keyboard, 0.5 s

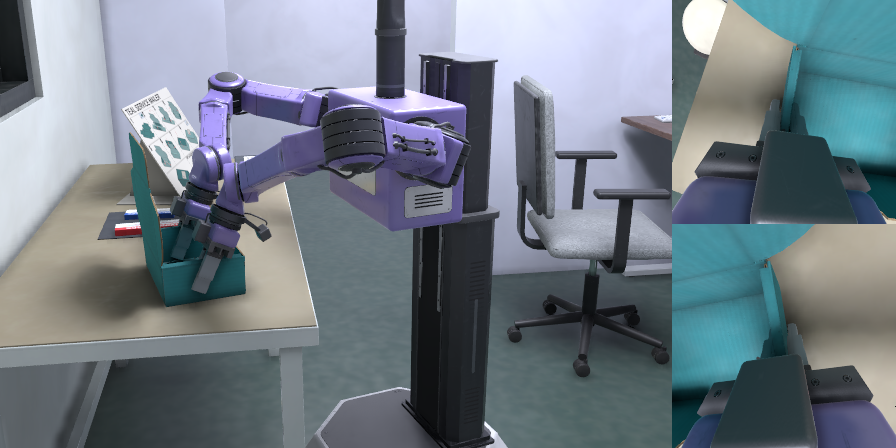R -356 562 1557, -40 90 -15, -37 -1 93, 13. L -268 549 1337, -40 89 -21, -36 6 93, 14. Base. Camera 585, 0 31 95, 100 2 0

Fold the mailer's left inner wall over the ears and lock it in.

R> x7 L> x7
